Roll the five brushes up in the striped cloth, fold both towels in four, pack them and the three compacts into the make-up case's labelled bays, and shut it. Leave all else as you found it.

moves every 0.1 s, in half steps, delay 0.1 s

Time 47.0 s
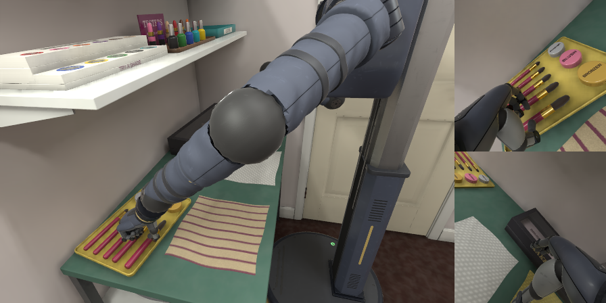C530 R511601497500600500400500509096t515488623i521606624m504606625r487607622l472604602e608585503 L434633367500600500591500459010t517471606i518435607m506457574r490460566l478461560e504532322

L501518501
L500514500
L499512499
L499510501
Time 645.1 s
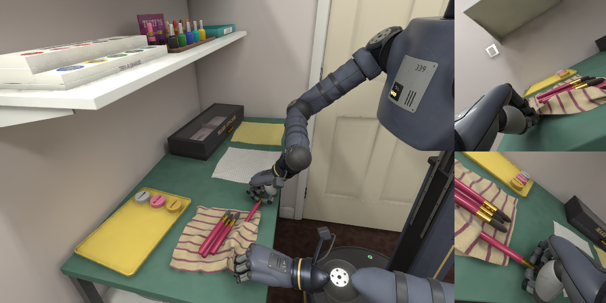C530 R520639407500600500414500552001t518534606i519556608m507545563r490542556l478542551e564586472 L501632344444575534576563485000t514459625i521454624m504452626r487453622l473451609e616595290

R513500524
R513500524e504496527
R511500520
R507500516t500507497i501492496r499501500
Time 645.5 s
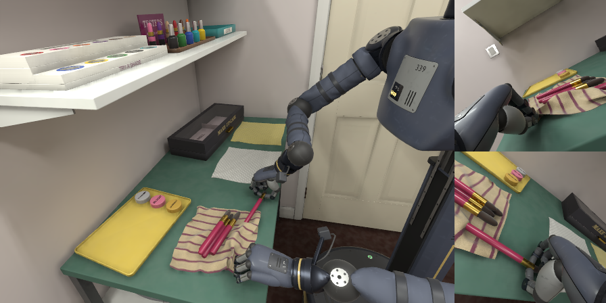C530 R523639413500600500414500552001t518534606i519556608m507545563r490542556l478542551e566585479 L501632344444575534576563485000t514459625i521454624m504452626r487453622l473451609e616595290

R504500507
hold
hold
R500500500
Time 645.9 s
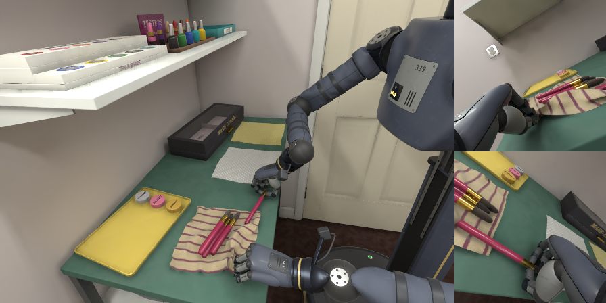C530 R524639414500600500414500552001t517534606i519556608m507545563r490543556l478542551e566585479 L501632344444575534576563485000t514459625i521454624m504452626r487453622l473451609e616595290

hold
Rt501508496i502492495
R499494501497500500500t502512494i503488493
R499488501496498501500t502513493i503487492
R499484501496498501500t502514493
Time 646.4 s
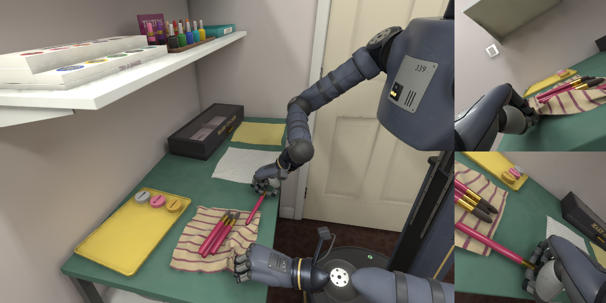C530 R524638414500600499414500552001t517534606i519555607m507545563r489543556l478542551e566585480 L501632344444575534576563485000t514459625i521454624m504452626r487453622l473451609e616595290

R499484499497500503500i503487493
R496482496497500503500
R490480493496498501500
R486478492
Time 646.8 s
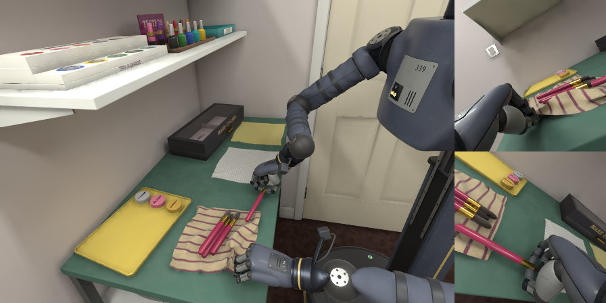C530 R523635414498600496414500551001t517534606i519555608m507545563r489543556l478542551e566584481 L501632344444575534576563485000t514459625i521454624m504452626r487453622l473451609e616595290

R484478490497498503500
R486478489497498503500
R487478490
R490484493499500501500
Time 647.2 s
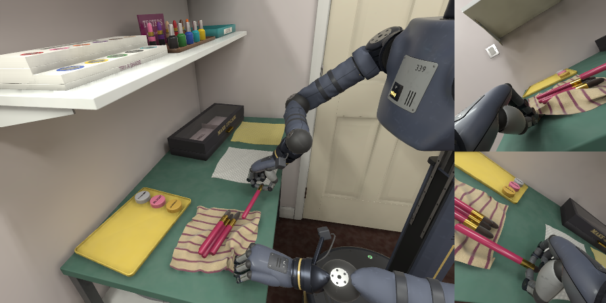C530 R520630412497600494413500550001t517534606i519555608m507545563r489543556l478542551e564583480 L501632344444575534576563485000t514459625i521454624m504452626r487453622l473451609e616595290

hold
hold
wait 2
R477500475503500506500e483492469
R454498446507500510500e471488435
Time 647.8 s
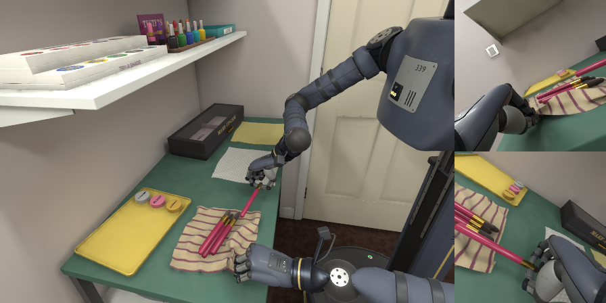C530 R518629411496600494413500550001t517534606i519555608m507545563r489543556l478542551e562582478 L501632344444575534576563485000t514459625i521454624m504452626r487453622l473451609e616595290

R442494431510500513500e470486417
R443496432510502513500e477488415
R443496435509502514500e481486414
R447498439509500514500e485484418
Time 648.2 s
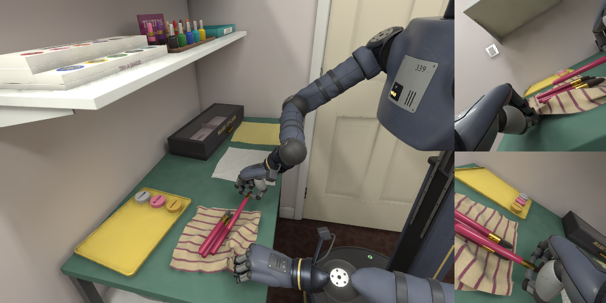C530 R507628399488599500414490550001t517534606i519555608m507545563r489543556l478542551e558580464 L501633344444575534576563485000t514459625i521454624m504452626r487453622l473451609e616595290

R459502456507500513500
R472510475507500510500
R480514486507500510500
R483512489507500510500
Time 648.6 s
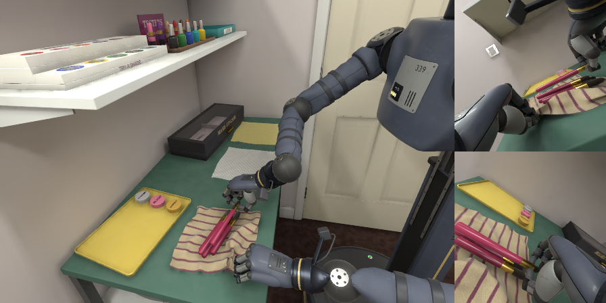C530 R498629389480598506415480549001t517534606i519555608m507545563r489543556l478542551e556577450 L501633344444575534576563485000t514459625i521454624m504452626r487453622l473451609e616595290

R490512493
R497512497
R500512500501500501500
R500512500
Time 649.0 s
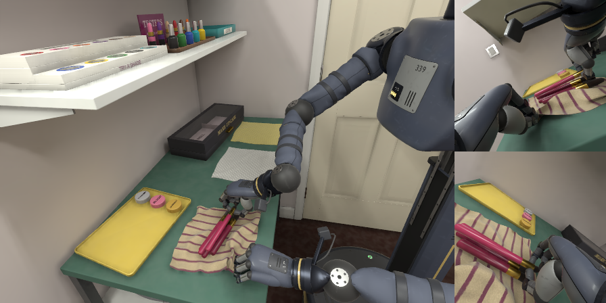C530 R495632388476597510416475549001t517534606i519555608m507545563r489543556l478542551e557578446 L501632344444575534576563485000t514459625i521454624m504452626r487453622l473451609e616595290

R500512500501500499500
R500510500
hold
hold
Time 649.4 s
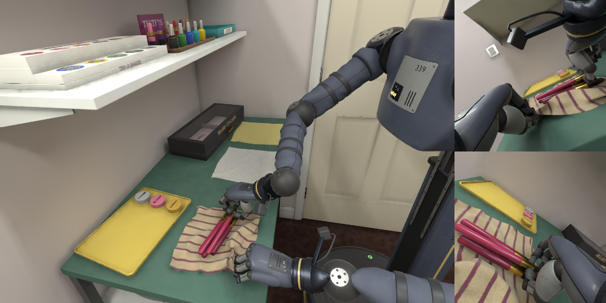C530 R495634388477597511416474548001t517534606i519555608m507545563r489543556l478542551e557578444 L501632344444575534576563485000t514459625i521454624m504452626r487453622l473451609e616595290

hold
R501500501
hold
Rt502515492
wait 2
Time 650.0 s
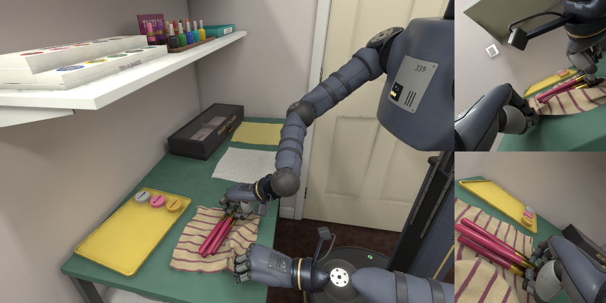C530 R496634388477597511416474548001t517534606i519555608m507545563r489543556l478542551e557579445 L501632344444575534576563485000t514459625i521454624m504452626r487453622l473451609e616595290

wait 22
R500500500t502513493i502490494
R500502500t501506497i501495498
Rt500499500i500501500
Rt500498500i500502500
Rt500496501i500502499
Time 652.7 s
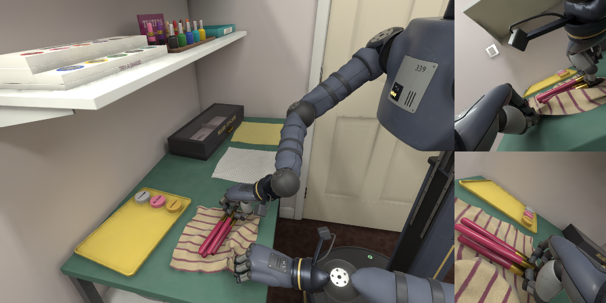C530 R495635388477597511416474548002t517534607i519556608m507545563r489543556l478542551e557579444 L501632344444575534576563485000t514459625i521454624m504452626r487453622l473451609e616595290

Rt500496501i499503500
Rt500494500i499507500m500499504r500498503l500499503
Rt500498499m500499506r500499503
Rt500501499r500498507l501498506
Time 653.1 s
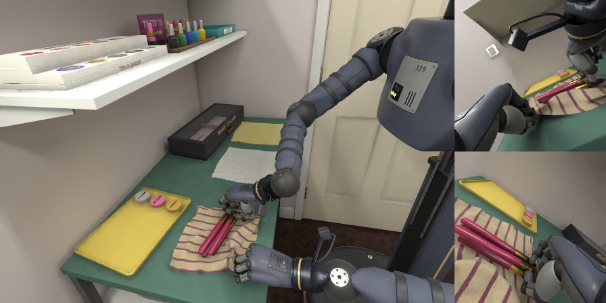C530 R495635388477597511416474548008t517529607i518560608m507545563r490543557l478542551e557579444 L501632344444575534576563485000t514459625i521454624m504452626r487453622l473451609e616595290

Ri500501500m500500506l500499503
Rm500500506r500500504l500500503
R500496500r500500502l500500502
R501486501r500500502
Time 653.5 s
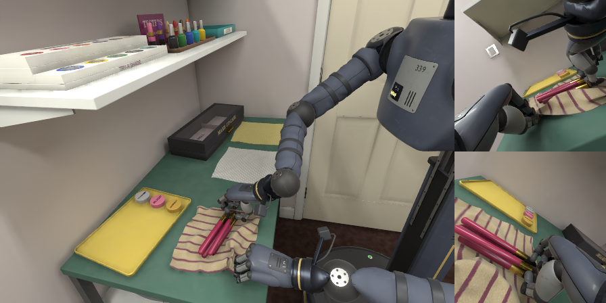C530 R496635388477597511416474548009t517530606i518564608m507544571r490541563l478540556e557579444 L501632344444575534576563485000t514459625i521454624m504452626r487453622l473451609e616595290

R503476503
R503472503l501500501
R508474503500498503500r500499501
R524478504499492507500
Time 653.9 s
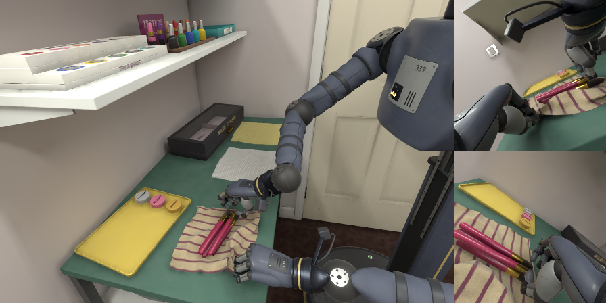C530 R496630388476597510416474548009t517530606i518564608m507544574r490541565l478540558e556577447 L501632344444575534576563485000t514459625i521454624m504452626r487453622l473451609e616595290

R537482508499488510500l500499501e497502542
R544484510499486513500e499502547
R544484510497484514500e502502544
R544484510497484511500
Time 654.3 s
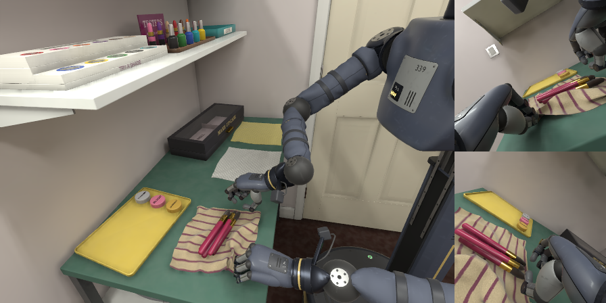C530 R502626389469595508415469542009t517530606i518564608m507544574r490540566l478539559e556578454 L501632344444575534576563485000t514459625i521454624m504452626r487453622l473451609e616595290

R542486508499486513500l501500500
R544494504497486517500
R545500500496484518500
R547502498494484520500
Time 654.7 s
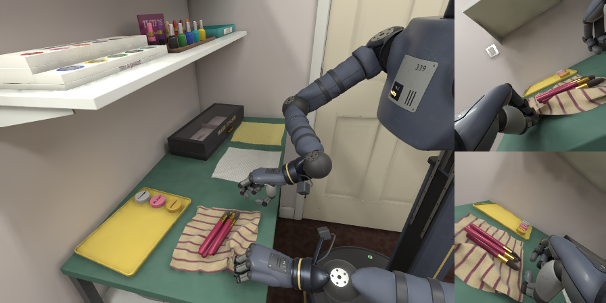C530 R512623390457590501415459532009t517530606i518564608m507544574r490540566l479539559e558580463 L501633344444575534576563485000t514459625i521454624m504452626r487453622l473451609e616595290

R538502498497486517500e504506516
R520502500499492510500e499500507
hold
R500500500
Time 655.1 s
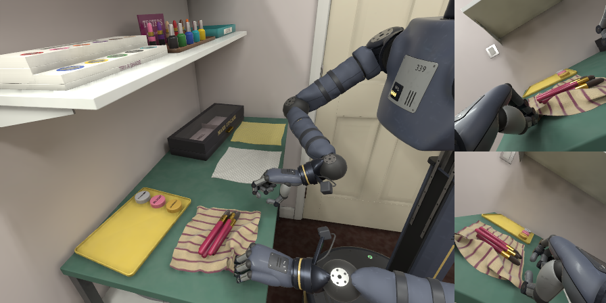C530 R519623390448585495417451526009t517530606i518564608m507544574r490540566l479539559e559581465 L501632344444575534576563485000t514459625i521454624m504452626r487453622l473451609e616595290

hold
hold
Rt501499502i500502503m499500502
Rt501492510i499511512m499501514r500500503l500500502
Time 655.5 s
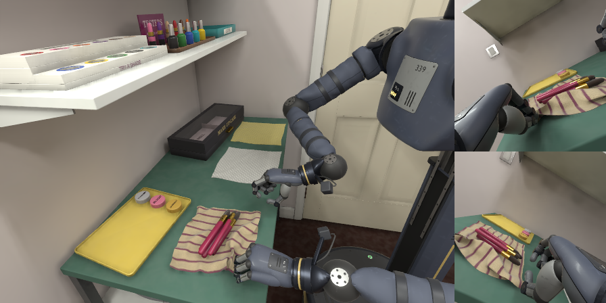C530 R519623390448585495417451526009t517530606i518564608m507544574r490540566l479539559e559581465 L501632344444575534576563485000t513458624i521454624m504453626r487453622l473451609e616595290

Rt500478517i500526517m498515536r500500526l502496514
Rt499466515i502536512m498544547r498526551l499512540
Rt498467507i504530504m499554536r494561551l494544546
Ri504516499m500546517r498560530l491566528
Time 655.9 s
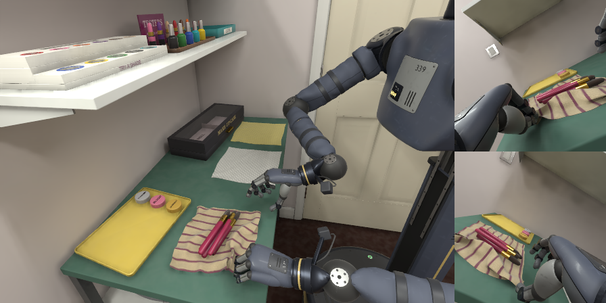C530 R518623390448585495417451526064t517504624i518596625m504568618r489548605l479539587e559581465 L501632344444575534576563485000t513458624i522453624m504454625r487453622l473451609e616595290

Rt498491499m500526502l492555504
Rt499496499m500512500r502516498l499526494
Rr501510499l500508496
Rr500507499
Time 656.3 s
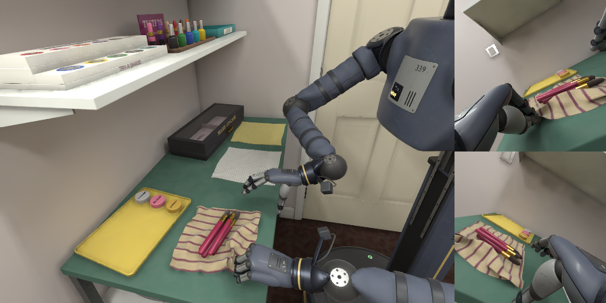C530 R518623390448585495417451526096t515489623i521606624m504605625r487602622l472600605e559581465 L501632344444575534576563485000t513458624i522453624m504454625r487453622l473451609e616595290

hold
Rl500502499
hold
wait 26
R497500497501504499500t500514501i500487501m500492499r500491500l500494503
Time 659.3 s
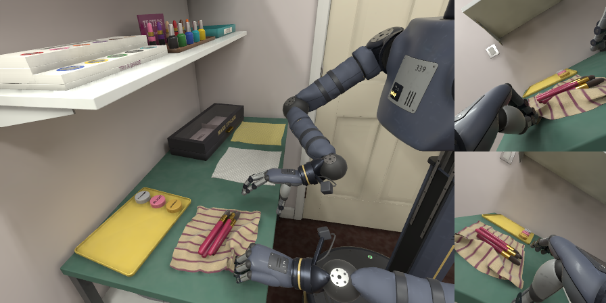C530 R518623390448585495417451526096t515488623i521606624m504606626r487607621l472605602e559581465 L501632344444575534576563485000t513458624i522453624m504454625r487453622l473451609e616595290

R493502493503506497500t500517501i500484501m500488499r500488500l501491505
R491504492503506497500t500516501i500486501m500488500r500488500
R491506494503506497500t500513500i500488500m500487500r500488500l500494503
R491506494503506497500t500514500i500488500m500487500r500488500l500492503
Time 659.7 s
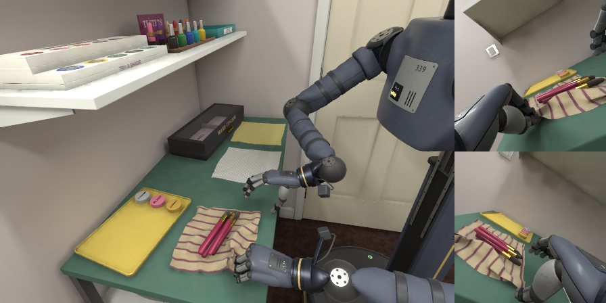C530 R517624389450586498417452528072t515505624i521590625m504594625r488595622l473596606e559581463 L501632344444575534576563485000t513458624i522453624m504454625r487453622l473451609e616595290

R490506493503506497500t500514500i500489500m500488500r500488500l500491502
R490504493503506497500t500512500i500488500m500488500r500488500l500490502
R491504492503506497500t500508500i500493500m500488500r500488500l500487500
R490506493503506497500t500501500i500495500m500489500r500489500l500488500
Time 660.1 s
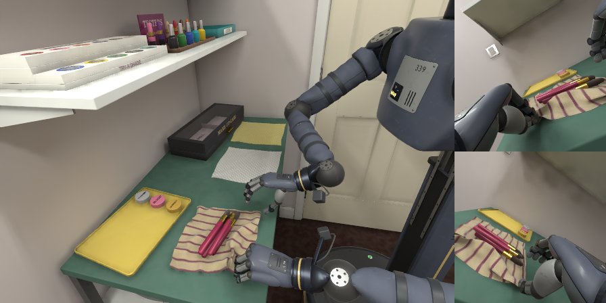C530 R515625388452587502417453531042t515520624i521575626m504579625r488580622l472585609e559582459 L501632344444575534576563485000t513458624i522453624m504454625r487453622l473451609e616595290

R490506493501506499500t500501500i500497500m500495500r500495500l500490500
R490504493501506499500t500499500m500501500r500497500
R493504493501506496500t500509499i500494499m500500499
R494506492501504496500t500501500i500498500m500499500
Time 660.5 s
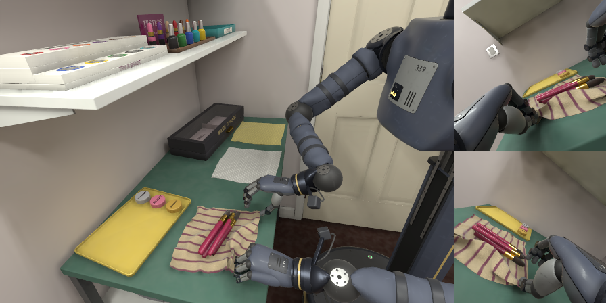C530 R513627386454589506418455535034t515522624i521570625m504573625r488571622l472573609e559582454 L501632344444575534576563485000t513458624i522453624m504454625r487453622l473451609e616595290

R496510493501504496500t500509498i500495499m500496500
R497512492501504496500t500498501i500502501m500499501e514514486
R499514490i500502500e517520486
R497514492500502497500e517518486
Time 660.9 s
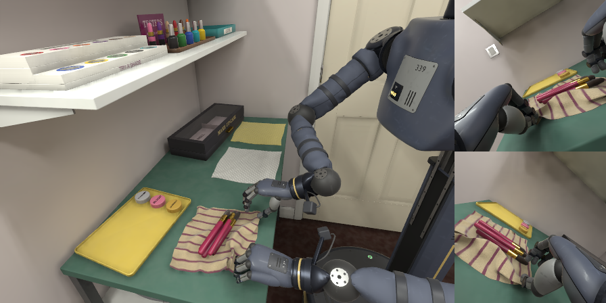C530 R512629384457590508417457536027t515527624i521568625m504570625r488571622l472573609e560584451 L501632344444575534576563485000t513458624i522453624m504454625r487453622l473451609e616595290

R497512492501504496500t500498500e514514486
R497512492501504496500e514514483
R499512493501502496500e514514486
R497508497500502497500
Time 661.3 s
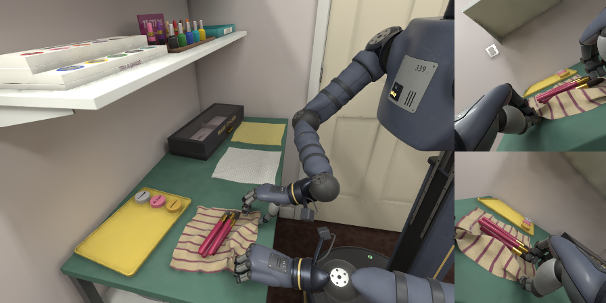C530 R512632383460591510417459538032t515524624i521570625m504571625r488571622l472573609e564587448 L501633344444575534576563485000t513458624i522453624m504454625r487453622l473451609e616595290

R494506500500500497500
R493506501500500497500
R494504503500500497500
R494504503500500497500
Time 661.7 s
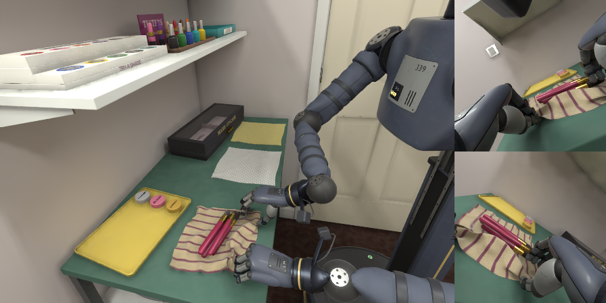C530 R511633383462592510416461538032t515523624i521570625m504571625r488571622l472573609e565588447 L501632344444575534576563485000t513458624i522453624m504454625r487453622l473451609e616595290

R494504503500500497500
R496502501500500497500
hold
hold
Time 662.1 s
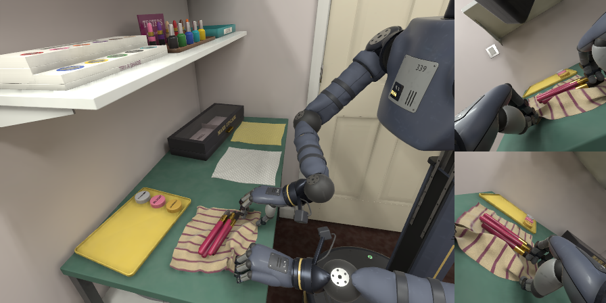C530 R510633383464593510415463538032t515523624i521570625m504571625r488571622l472573609e564588447 L501632344444575534576563485000t513458624i522453624m504454625r487453622l473451609e616595290

R499502501
R499502501499500499500t500504500i500497500m500495500r500496500l500496500
R499504501497500489500t500505500i500496500r500495500l500495500
R499506501494498480500i500496500m500495500r500495500l500495500
R500506500493498476500t500504500i500496500m500496500r500496500l500496500
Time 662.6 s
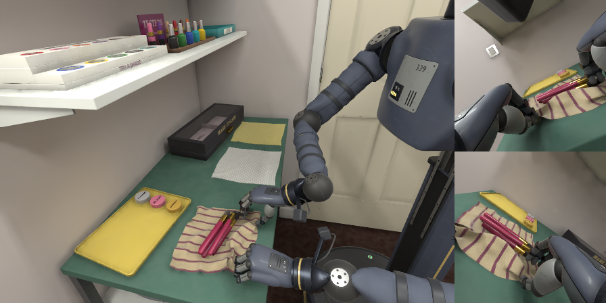C530 R510634383469595508413468538025t515527624i521567625m504567626r488567622l472569609e564588448 L501632344444575534576563485000t513458624i522453624m504454625r487453622l473451609e616595290

R500506500494500475500i500499500m500499500r500495500l500495500
R499506499494500475500t500510498i500495499m500496499r500495500l501495500e484484504
R497504500493498476500t501517494i500490497m500494498r500495500l501495500e477476509
R499502501496498484500t502516494
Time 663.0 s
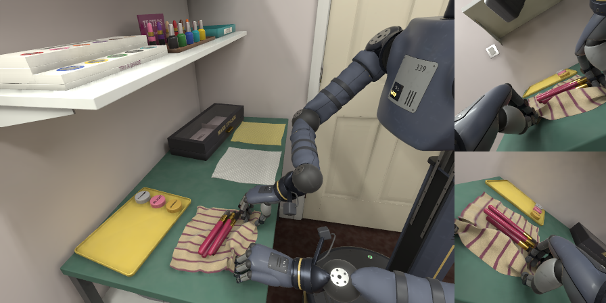C530 R511635382485599504409484539017t515532624i521565625m504564625r488562622l472564610e563586449 L501632344444575534576563485000t513458624i522453624m504454625r487453622l473451609e616595290

Rt500504499i500497500m500497500r500497500l500497500
Rt499495502i500501501m500500501
Rt499492503i500502501r500498500l500498500
Rr500498500l500498500
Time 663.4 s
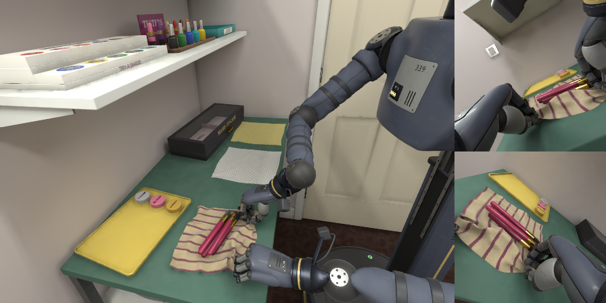C530 R511635382492600502408491538002t516542621i521559624m504559625r488558622l473560610e561584450 L501632344444575534576563485000t514458624i522453624m504454625r487453622l473451609e616595290

Rt500496502r500498500
Rt500497501
R499500501t500502500i500498500m500499500
R496502501t501512496i499494498m500496498l500499500
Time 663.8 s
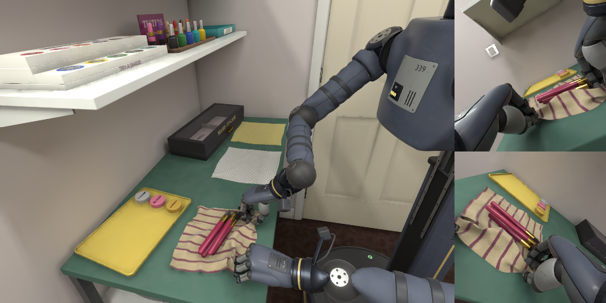C530 R511635382491600502408491538009t515535623i521560624m504559625r488556622l472558610e561584450 L501632344444575534576563485000t514458624i522453624m504454625r487453622l473451609e616595290

R493504501t502520492i499489496m500494497
R493502501t502519492i499490497m500494498r500499500
R494502503
R493502504l500499500
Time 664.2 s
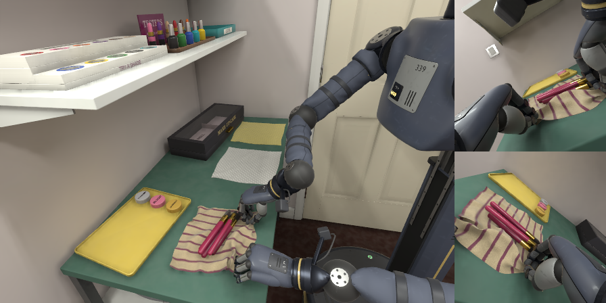C530 R509636383491600502408491538000t515543621i521556624m504556624r488556622l472557610e561584449 L501632344444575534576563485000t514458624i522453624m504454625r487453622l473451609e616595290

Rt502515494i500491497m500496499r500498500l500498500
R497504503t502516493i500490496m500495498
Rr500498500l500498500
Ri499489496r500498500
Rt502516493
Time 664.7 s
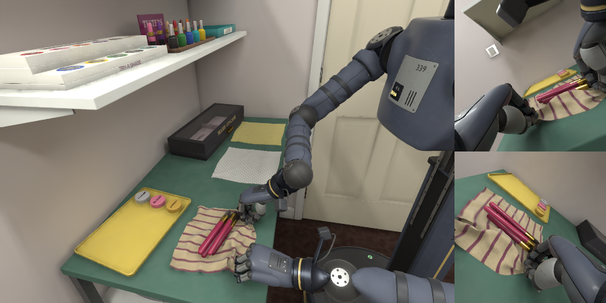C530 R509636383491600502408491538000t515544621i521556624m504555624r488553622l472555610e561584450 L501632344444575534576563485000t514458624i522453624m504454625r487453622l473451609e616595290

hold
hold
Rm501495498l500499500
Rt502517493
hold
hold
Ri500488496m500494498r500499500
hold
Rt502517492
Rt502518492m500493497r500499500l500499500
Ri498488495
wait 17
R501504501t502516493i500489496m501495498r500501500l500501500
R503504500t501503498i500498498m500503499r499508501l499507500e494492500
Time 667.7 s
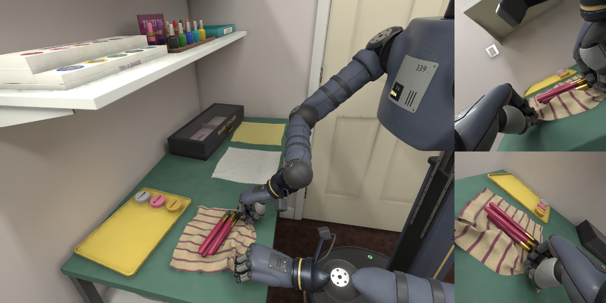C530 R509636383491600502408491538000t515544622i521556625m504554625r488551622l472553610e561584450 L501632344444575534576563485000t514458624i522453624m504454625r487453622l473451609e616595290

R506504500t500486501i500510500m500513500r500513500l500514500e490488501
R507504499t500479502i500515500m500516500r500516500l500517500e492490500
R508502497t500476503i500515501m500514501r501510499e496496499
R508502497t499478503i500508501m500507501r500509500l501508500
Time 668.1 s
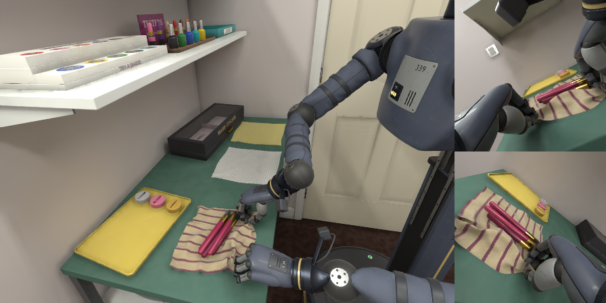C530 R510636383491600502408491539011t516538622i521563625m504565625r487562622l472565610e559582450 L501632344444575534576563485000t514458624i522453624m504454625r487453622l473451609e616595290

R510504496t499481502
R510506496t499483502i500499500
R510506496t499484502i500499500m500499500
R508506497
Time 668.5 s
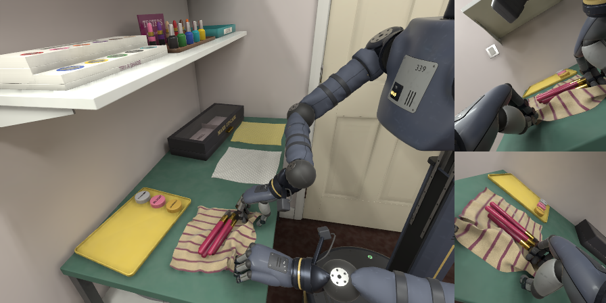C530 R510635382491600502408491539032t516525623i521571626m504571625r487571622l472573610e559582450 L501632344444575534576563485000t514458624i522453624m504454625r487453622l473451609e616595290

R508508497
hold
Rt499489501
hold
hold
Rt498489501
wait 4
Rt498490502
hold
hold
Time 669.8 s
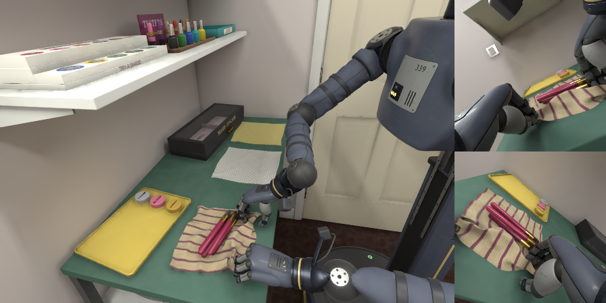C530 R511635382491600501408491539033t515523625i521571626m504570625r487571622l472573610e559582450 L501632344444575534576563485000t514458624i522453624m504454625r487453622l473451609e616595290

hold
hold
Rt498489500
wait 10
R506498497501496507500t498486500i500503500m500504500r500504500l500504500 L499496499501508499500
R506488497501490516500t499481500i500507500m500507500r500507500l500507500 L497494497501516499500
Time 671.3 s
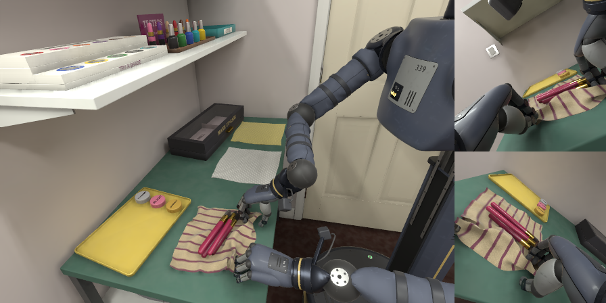C530 R511635382491600501408491538034t515522625i521571626m504571625r487571622l472573610e559582450 L501632345444575534576563485000t514458624i522453624m504454625r487453622l473451609e616595290

R503478494500488520500i500506500 L499492496500520497500
R500476494499486521500t501501500 L500490497501520496500
R503482489496486524500t501509500 L497488497501516496500
R504490482494486525500t501510500 L497486497501512496500
